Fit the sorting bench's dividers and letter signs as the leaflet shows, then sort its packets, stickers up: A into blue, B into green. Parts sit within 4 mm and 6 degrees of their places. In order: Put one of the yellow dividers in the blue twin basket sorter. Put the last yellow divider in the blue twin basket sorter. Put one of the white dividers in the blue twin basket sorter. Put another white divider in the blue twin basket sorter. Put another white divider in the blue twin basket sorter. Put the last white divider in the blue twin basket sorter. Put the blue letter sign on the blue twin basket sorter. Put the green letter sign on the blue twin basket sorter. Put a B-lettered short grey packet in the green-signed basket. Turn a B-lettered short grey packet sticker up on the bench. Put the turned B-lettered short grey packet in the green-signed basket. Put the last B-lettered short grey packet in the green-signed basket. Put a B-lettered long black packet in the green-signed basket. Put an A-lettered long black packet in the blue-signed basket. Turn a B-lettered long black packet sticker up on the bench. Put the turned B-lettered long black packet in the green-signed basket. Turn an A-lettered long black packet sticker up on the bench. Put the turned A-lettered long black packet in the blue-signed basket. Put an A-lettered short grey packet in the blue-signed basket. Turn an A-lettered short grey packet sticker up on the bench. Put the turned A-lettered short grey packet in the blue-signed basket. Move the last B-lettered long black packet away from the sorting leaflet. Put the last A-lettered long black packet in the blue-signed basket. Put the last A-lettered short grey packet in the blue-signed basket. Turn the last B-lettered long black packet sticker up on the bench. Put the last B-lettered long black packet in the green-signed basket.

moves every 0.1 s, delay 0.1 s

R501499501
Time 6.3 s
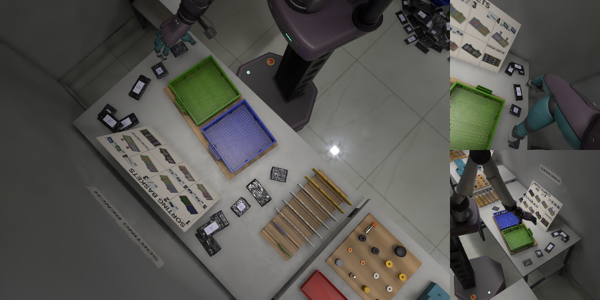C580 R464731370500600500411500455096t515488623i521606624m504606625r487607622l472604602e521599392

hold
Ri501500500r500489501l500498501
Ri502500500m501500500r500458494l502476507
Ri502500500m502500500r502437467l506446496
Rr503450448l507439468
Rl505462455
Rl501489465
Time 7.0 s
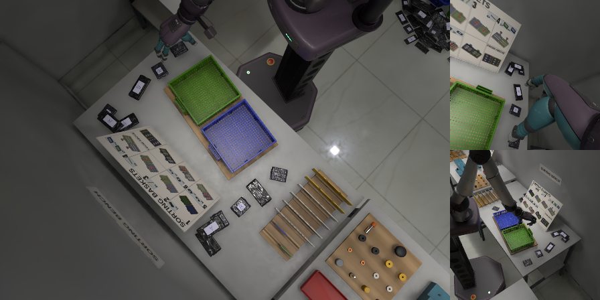C580 R464731370500600500411500455096t515488623i523605624m506606625r489543590l477549597e521599392

Rl500500486
Rr500501495l501500495
Rl501501497 B499504500
Rl500501497 B497514500
Rr500500499l500501499 B493527500
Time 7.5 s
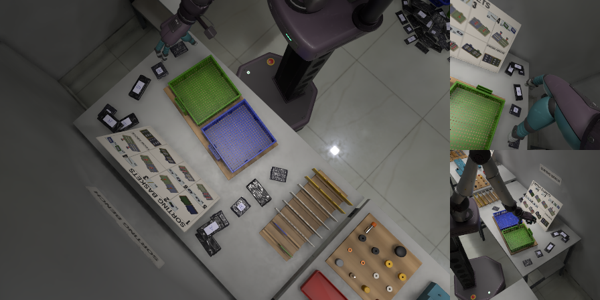C580 R464731370500600500411500455096t515488623i523606624m506606625r490540567l479538560e522599390

B490540500
B487550500
B486557500
B485560500
B485560500
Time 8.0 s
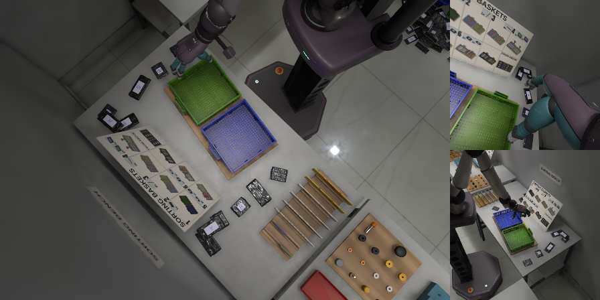C580 R479731353500600500411500455096t515488623i523606624m506606625r490540566l479539560e536598374

B486557500
R500500501 B487550500
B490540499
B493529499
B496516500
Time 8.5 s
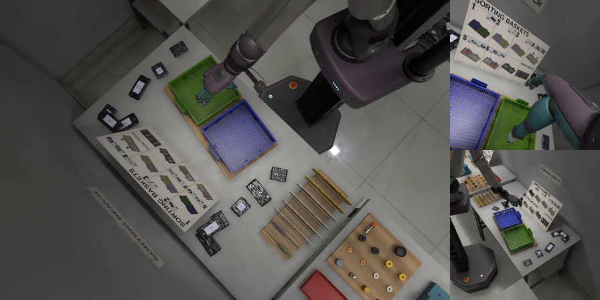C580 R499731330500600501411500455096t515488623i523606624m506606625r490540566l479539560e555599352

hold
hold
hold
hold
hold
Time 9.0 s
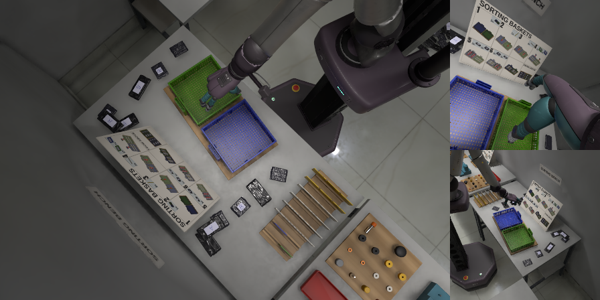C580 R500731328500600500411500455096t515488623i523606624m506606625r490540566l479539560e557599349

hold
hold
hold
R501495501
R501490501
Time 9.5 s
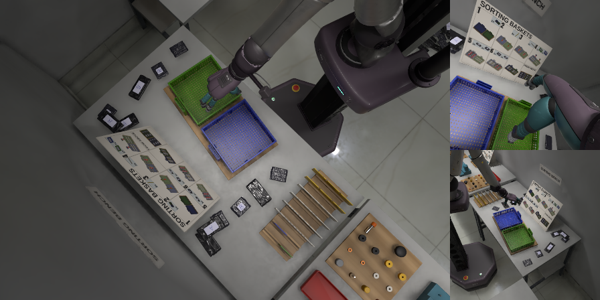C580 R501731328500600500411500455096t515488623i523606624m506606625r490540566l479539560e558599349

hold
R501495501
hold
hold
Rt500511501i500485501m500488500
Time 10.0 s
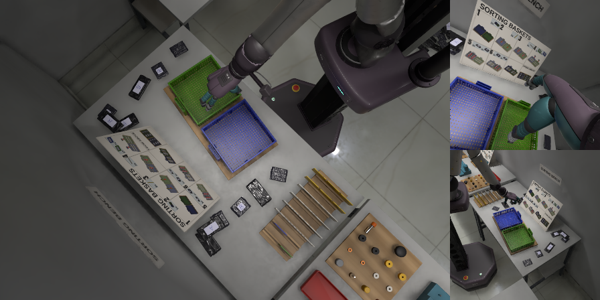C580 R501729328500600500411500455096t515488623i523606624m506606625r490540566l479539560e560597351

R501499501
Rt500514501i501488500m500488500
Rt500512500i501489500m500488500
Rt500512500i500488500m500488500
Rt500512500i500488500m500488500
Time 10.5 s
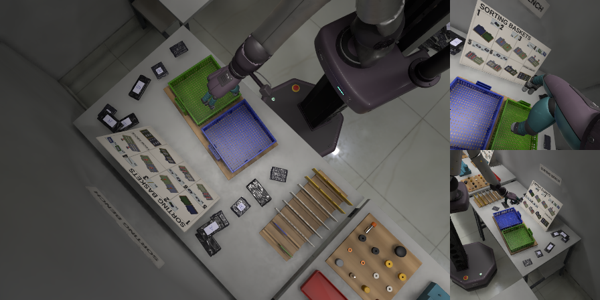C580 R501729328500600500411500455066t515506625i524585626m506588625r490540566l479539560e560597351

Rt500511500i500488500m500488500
Rt500510500i500488500m501488500
Rt500509500i500489500m501488500
Rt500510500i500494500
Rt500509500i500496500m500494500
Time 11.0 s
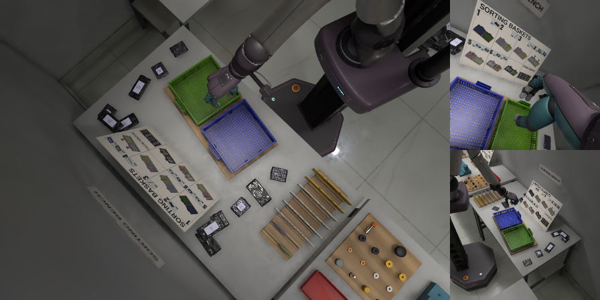C580 R501729328500600500411500455031t515521625i524567626m507569626r490540566l479539560e560597351

Rt500503499i500496499m499497499
Rt501514496i499491498m499491497r500500498l500500498
Rt500505499i499497499m500497499r500500499l500500499
Rt501514496i499495498m500494498r500500498l500500498
Rt499495502i501505501m500504502r500500501l500500501
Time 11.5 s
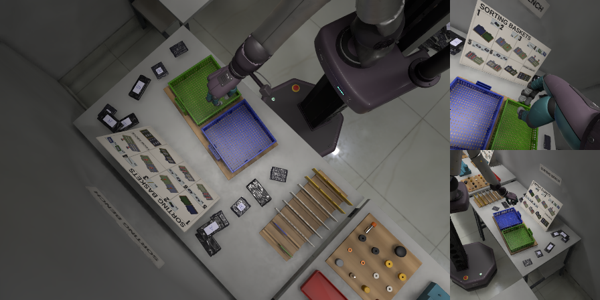C580 R501729328500600500411500455011t516535623i523559624m506561624r490540565l479539559e560597351

hold
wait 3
R502499501
hold
hold
hold
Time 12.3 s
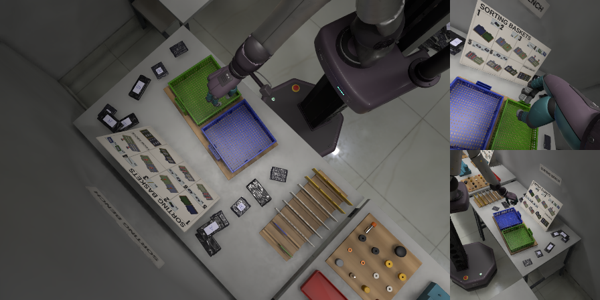C580 R501729328500600500411500455019t515530624i524564625m506564625r490540566l479539560e560597351

hold
R501500497499499500500
R503503487498497500500
R505507471496495500500
R509512452493492500500e484511484
R515516435490490501500e479516479
R523520422488488501500e475521472
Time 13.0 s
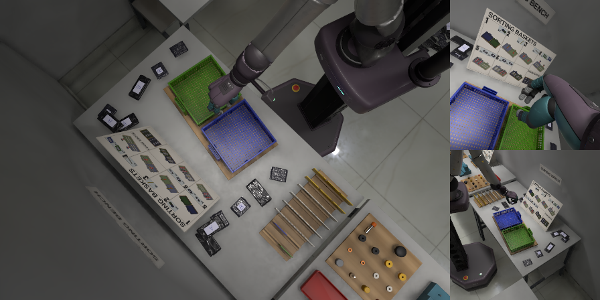C580 R502731318500600496413498450019t515530624i524564625m506564625r490540566l479539560e557599348

R533524412487487500500e474526464
R544527406487487500500e475532456
R555530404487488500500e478537448
R567532408488490500500e483542442
R578535415490493500500e489548437
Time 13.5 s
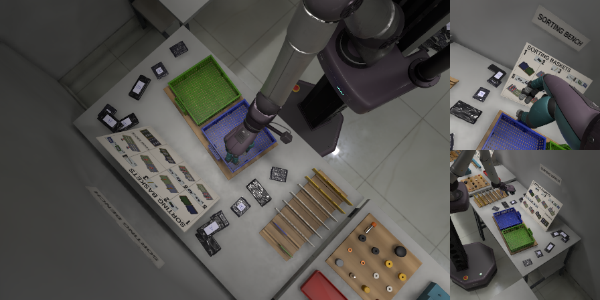C580 R518742279503597478424488436019t515530624i524564625m506565625r490540566l479539560e547611331

R587538427492495499500e498552434
R594541442496497499500e507555433
R598543459500499500500e516557435
R600543476505500500500e524557440
R597543494509501501500e530555446
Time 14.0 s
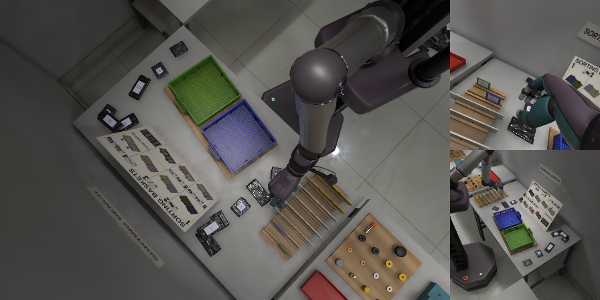C580 R557759247506595469429482431019t515530624i524564625m506565625r490540566l479539560e547634302

R591540509512501501500e535552453
R582536522514501502500e536548461
R570531529515501503500e534543469
R558525532515500503500e533535476
R545519530513500503500e528527482
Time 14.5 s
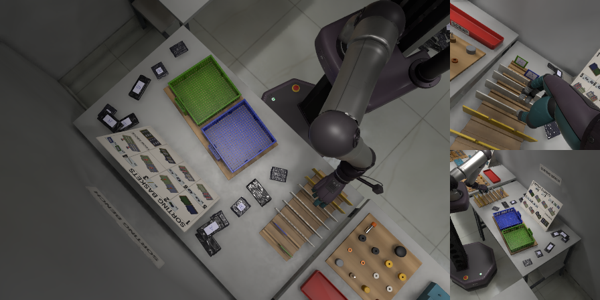C580 R596777251503599486429493430019t515530624i524564625m506565625r490540566l479539560e562657282

R532513524509499502500e521519488
R519507516506499501500e511513494
R508503508
R503500503501500500500
hold
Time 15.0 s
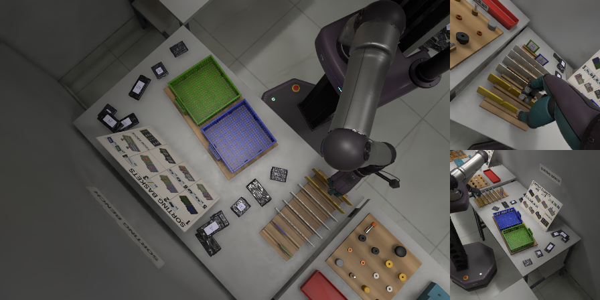C580 R609783261500600500429500429019t515530624i524564625m506565625r490540566l479539560e570665277

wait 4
R499500501
hold
hold
hold
R500506502
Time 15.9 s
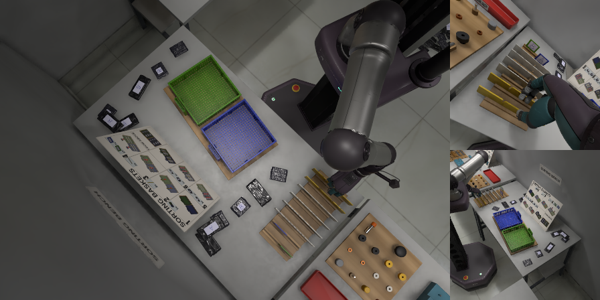C580 R609783261500600500429500429019t515530624i524564625m506565625r490540566l479539560e570665277

R500513502
R500519502
R500521502
R500519502
R500515501
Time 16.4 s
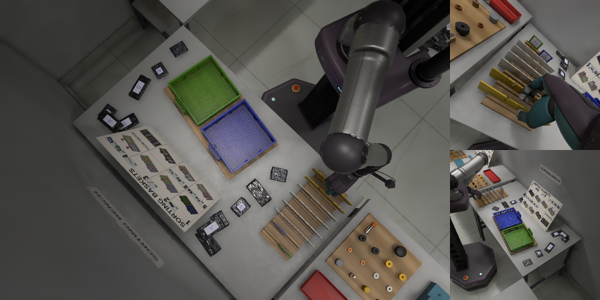C580 R609790261500600500429500429019t515530624i524564625m506565625r490540566l479539560e571670276

R500508501
hold
hold
Rt500505500i500496500m500495500
hold
Rt500505500i500495500m500494500
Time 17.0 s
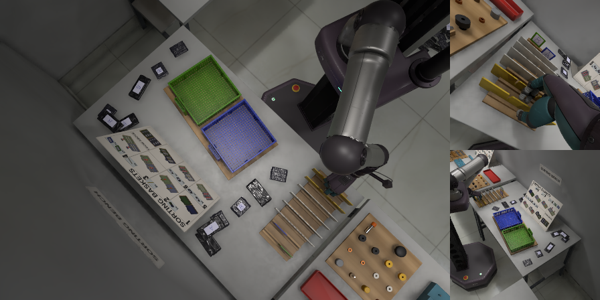C580 R609793261500600500429500429018t515531624i524563625m506564626r490540566l479539560e572673275

Rt500504500i500495500m500494500
Rt500504500i500495500m500495500
Rt500504500i499495500m500494500
Rt500504500i499495500m500495500
Ri500495500m500498499
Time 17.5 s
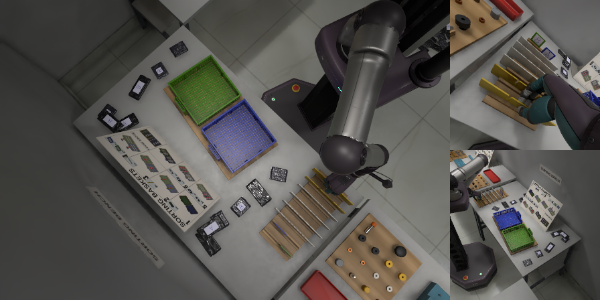C580 R609793261500600500429500429001t515538625i524555625m506554626r490540566l479539560e572673275

Rt501507498i499498499m500497498r500500499l500500499
Rt502515494i498495497m500494496r500500497l500500497
Rt503521491i498492496m499491495l501500497
Rt502518492r500500497
Rt502518493i498490496m499489495r500500497l501501498
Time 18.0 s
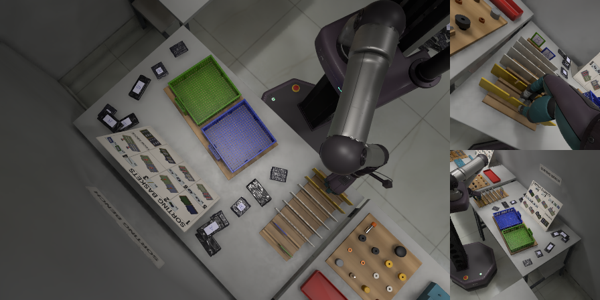C580 R609793261500600500429500429000t515540624i523554625m506553625r490540564l479539557e572673275

Rl501501498
Rr500500497l500500498
Rr500500497l500500498
R501498501
R501489501t502519492r500501497l500501498
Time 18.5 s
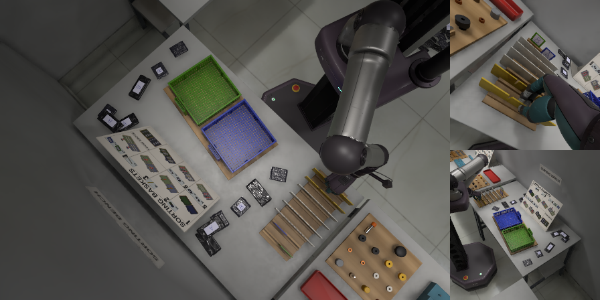C580 R609793261500600500429500429000t515540624i523553625m506553626r490540560l479540554e572673275

R501476501
R500460501
R498450501500501500500i498491496r499501499l500501499
R489446502500505500500e482455515
R478450503500510500500
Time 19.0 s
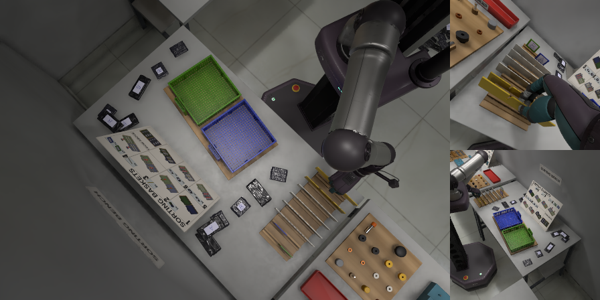C580 R609781261500600500429500430000t515540624i524553625m506553626r490541557l479541552e570663277

R458461504500517501500r500502499
R442474505500523500500
R431484505500528500500
R427489506500530500500e461484532
R427490509500531501500e463487533
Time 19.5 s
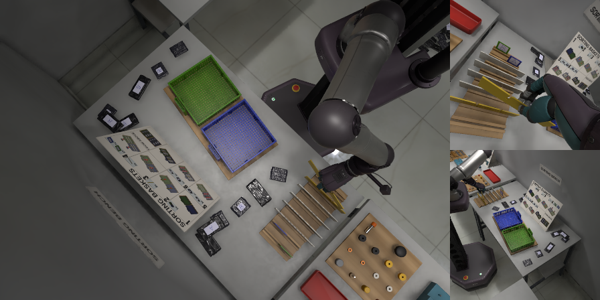C580 R589766262500600500413500451000t515540624i524553625m506553626r490543556l478542551e556647288

R428492513500531500500
R429493519500532500500
R431495525500532500500
R435498533500533501500
R439500541500533501500
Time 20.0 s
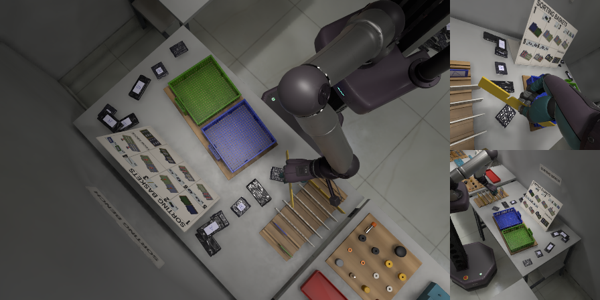C580 R557762268500600500400500498000t515540624i524553625m506553626r490543556l478542551e540642303

R444503548500533500500e474499537
R449504554500532500500e475500539
R454506558500531500500e477501540
R458507561500530500500e481501539
R460508562500530500500e482501541
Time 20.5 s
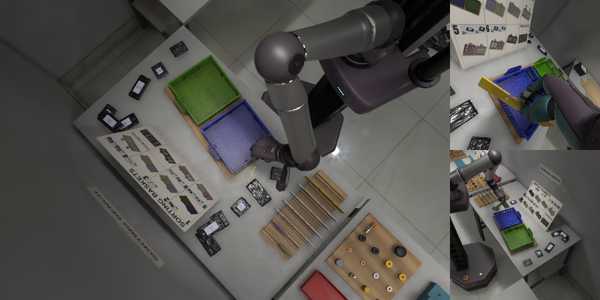C580 R532764289500600499412500547000t515540624i524553625m506553626r490543556l478542551e529640320

R461509561501529500500e483503541
R467515553501525500500
R474521542501520500500
R485525525500512501500
R494523511
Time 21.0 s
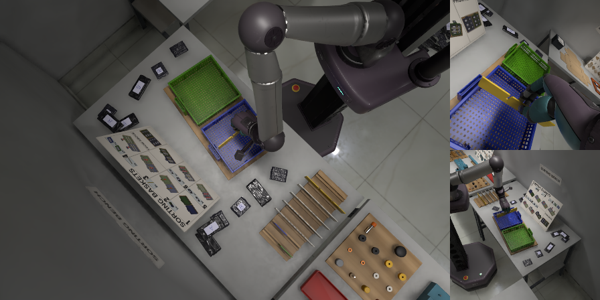C580 R515770313500600500438500578000t515540624i524553625m506553626r490543556l478542551e522643336

R500515503
R501507501
hold
hold
hold
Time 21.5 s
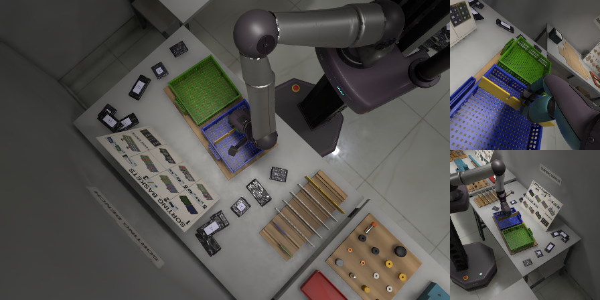C580 R513776316499600500442500581000t515540624i524553625m506553626r490543556l478542551e520648336

R500500500503499498500
R500501499505499496500
R499501498507499495500
R500502498507499496500i498492497m499489494
R500504499
R500507500
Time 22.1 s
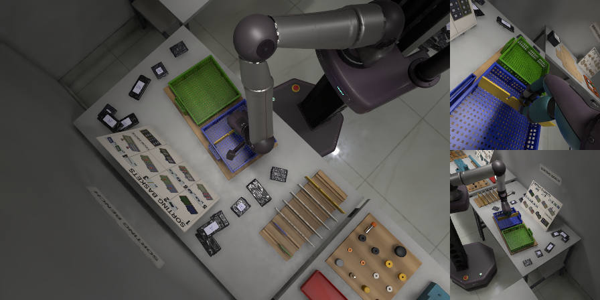C580 R513777315504600507441497580000t515540624i524553625m506553626r490543556l478542551e520650334

R500508501
R500508501
R499505500
R497502498
R497501498499500501500
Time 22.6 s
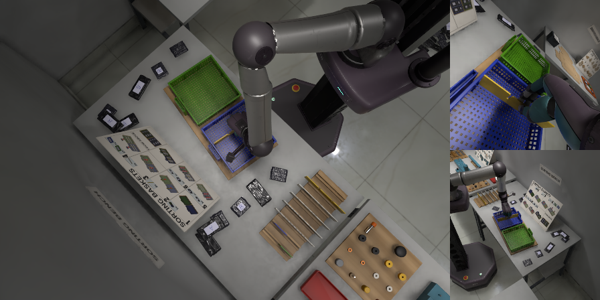C580 R513780315505599509440496580000t514540624i524553625m506553625r490543556l478542551e519654332

R498502499498500502500
R498503500497499503500
R498503501497498503500
R499504500498499503500
R499504499499501502500
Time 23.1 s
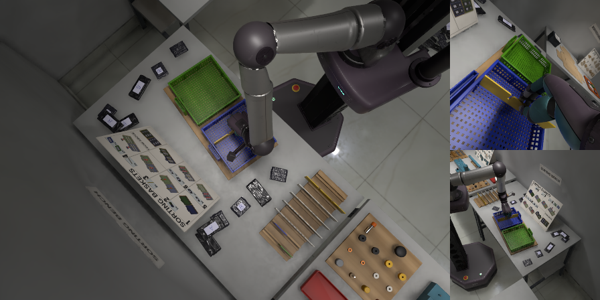C580 R513781315503600507440496580000t513540624i523553625m506552625r490543556l478542551e519653332

R500504498499502501500
R500504498499502501500t505518493m500490495
R500505499498501501500
R500506500498500501500
R500508501499499501500
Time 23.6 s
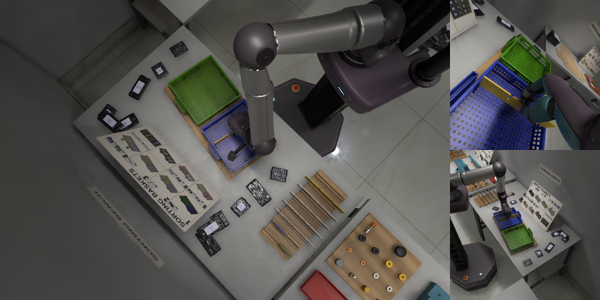C580 R513781315501600506441495581000t514540624i523553625m507552625r490543556l478542551e520654332

R500510501
hold
hold
hold
R500499501499500500500
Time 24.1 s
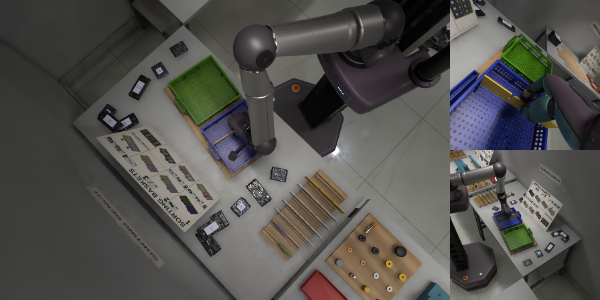C580 R513782315500600506441495580000t515540624i523553625m508552625r490543556l478542551e519655331

R500494501
R499489502497498501500
R499486503496497501500
R500488503496498501500
R501494502
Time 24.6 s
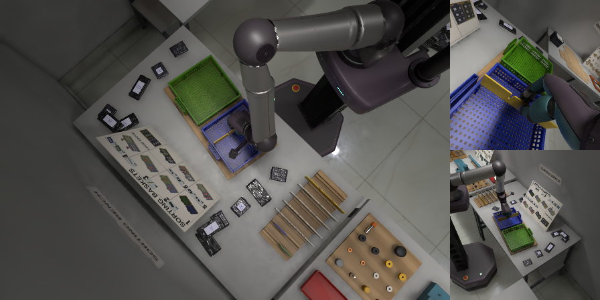C580 R513779316499600502439498579000t515540624i524553625m508552625r490543556l478542551e520651333

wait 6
R501500501
hold
hold
R501500500502499498500
R501501499505499496500
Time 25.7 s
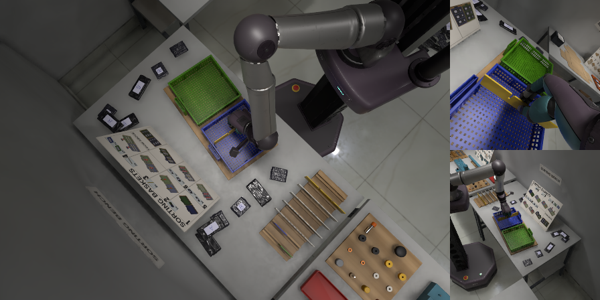C580 R513778316499600501439498579000t515540624i524553625m508552625r490543556l478542551e520650334

R500501499506499495500
R500502499506499496500
R500504500
R501508500
R501509501t504519492m497489494
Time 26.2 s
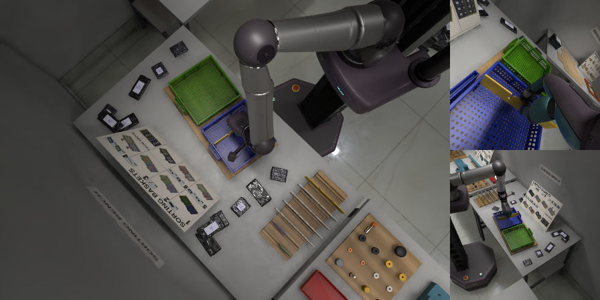C580 R513779315504600508438496578000t515540624i524553625m508552625r490543556l478542551e520652332

R500507501500500500500
R498504500m499490495
R497502499m501493496
R497502498499500501500
R498502499498500503500m499492495
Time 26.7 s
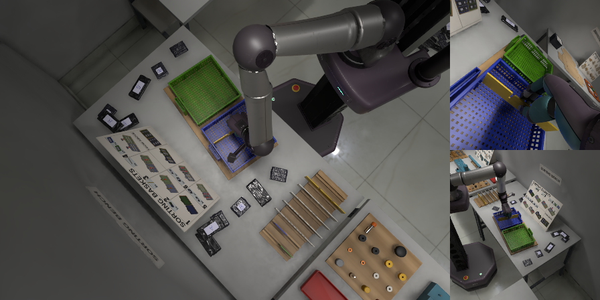C580 R513782315505599509438496578000t515540624i524553625m506552625r490543556l478542551e520654331

R498502500497499504500
R498502501
R499502500498499502500
R500502499498501502500
R500501498499502502500m501492496
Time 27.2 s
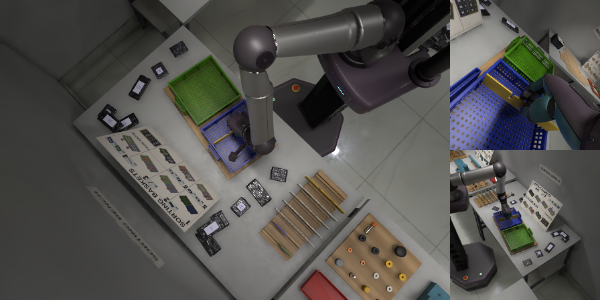C580 R513783315501600507437496578000t515540624i524553625m505552624r490543556l478542551e520655331

R500501498499502502500
R500501499
R500502500498500502500
R500504500499499501500
R500505501
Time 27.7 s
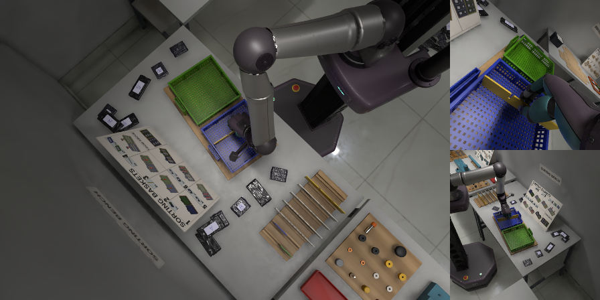C580 R513784315499600506439495579000t515540624i524553625m507552625r490543556l478542551e520655330

hold
hold
hold
hold
R500495500499500501500t502519492i498491496
